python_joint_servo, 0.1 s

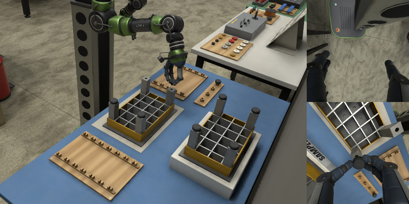R joints 6 -8 116 -20 -76 -147, 450 -291 173, -3 3 -100, -77 64 5, 21, tips 0 -18 144, 12 19 146, -12 21 147. L joints 3 -62 122 -4 -106 -5, -49 223 78, -10 0 -99, -99 5 10, 126, tips 0 75 145, 12 -74 147, -12 -74 147. Torso joints 788. Base. Camera 719 -1307 822, -26 76 -60, 92 39 9
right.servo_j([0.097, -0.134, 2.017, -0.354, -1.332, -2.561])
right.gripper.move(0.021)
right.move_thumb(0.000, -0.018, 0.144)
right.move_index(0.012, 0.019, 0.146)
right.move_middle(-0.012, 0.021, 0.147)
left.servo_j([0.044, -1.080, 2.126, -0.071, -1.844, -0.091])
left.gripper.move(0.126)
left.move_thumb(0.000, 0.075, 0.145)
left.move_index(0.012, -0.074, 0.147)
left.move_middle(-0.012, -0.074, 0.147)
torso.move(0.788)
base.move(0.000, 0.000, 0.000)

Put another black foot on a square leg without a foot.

right.servo_j([0.098, -0.138, 2.008, -0.359, -1.317, -2.557])
right.gripper.move(0.006)
right.move_thumb(0.000, 0.007, 0.132)
right.move_index(0.012, -0.003, 0.137)
right.move_middle(-0.012, -0.003, 0.137)
left.servo_j([0.046, -1.080, 2.126, -0.072, -1.844, -0.092])
